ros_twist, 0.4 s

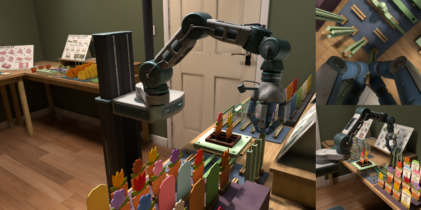R 649 -129 174, 0 -17 -99, 0 99 -17, 7, tips 0 -12 156, 13 0 157, 0 14 156, -13 0 157. Base. Camera 868 -980 552, -58 75 -32, 80 60 -4

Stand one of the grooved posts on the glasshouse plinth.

twist: {linear: {x: -0.078, y: 0.143, z: 0.086}, angular: {x: 0.08, y: -0.06, z: -1.17}}
gripper: {position: 0.000}
thumb: {thumb_x: 0.000, thumb_y: 0.000, thumb_z: 0.000}
index: {index_x: 0.000, index_y: 0.000, index_z: 0.000}
middle: {middle_x: 0.000, middle_y: 0.000, middle_z: 0.000}
ring: {ring_x: 0.000, ring_y: 0.000, ring_z: 0.000}
cmd_vel: {linear: {x: 0.000, y: 0.000}, angular: {z: 0.000}}
